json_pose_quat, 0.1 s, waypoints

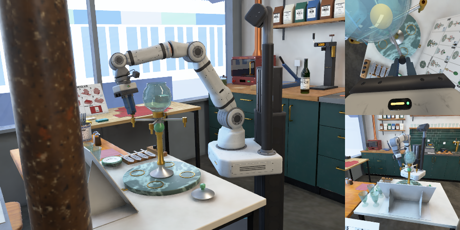R 565 206 313, -20 15 -97, 60 80 0, 19. Base. Camera 496 1560 557, -8 -98 -20, -99 9 -5
{"arm": {"position": [0.565, 0.206, 0.313], "rotation": [0.122, -0.315, -0.940, -0.041], "gripper": 0.019}, "base": [0.000, 0.000, 0.000]}

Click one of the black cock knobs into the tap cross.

{"arm": {"position": [0.565, 0.206, 0.308], "gripper": 0.000}, "base": [0.000, 0.000, 0.001]}
